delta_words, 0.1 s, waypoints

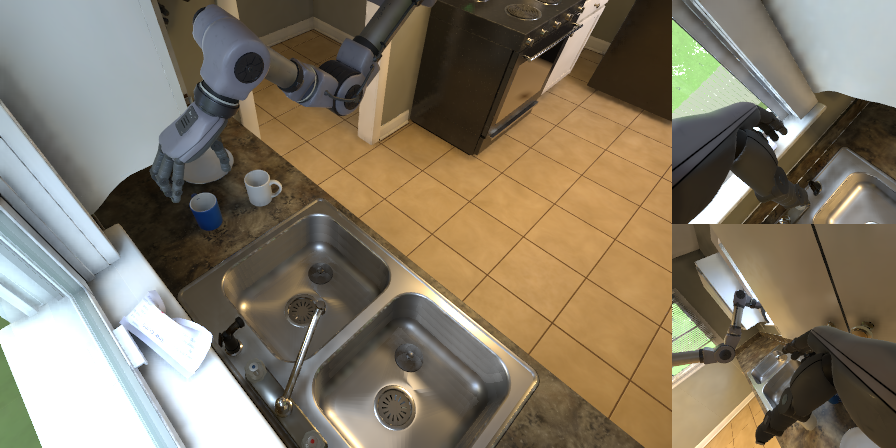R -411 428 1049, 89 40 -20, -21 -2 -98, 96, tips 15 -12 123, 26 105 124, 5 106 125, -16 106 122, -40 102 103. L -234 466 477, 0 100 0, 88 0 47, 80, tips 15 1 124, 25 -94 125, 5 -94 125, -15 -95 122, -38 -94 107. Base. Camera 950, 1 78 62, 100 -1 0

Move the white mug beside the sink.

R right 0t500500500i500500500m500500500r500500500 L right 1 down 1 near 1 open 1t500500500i500500500m500501500r500500500l499500500 B500524496
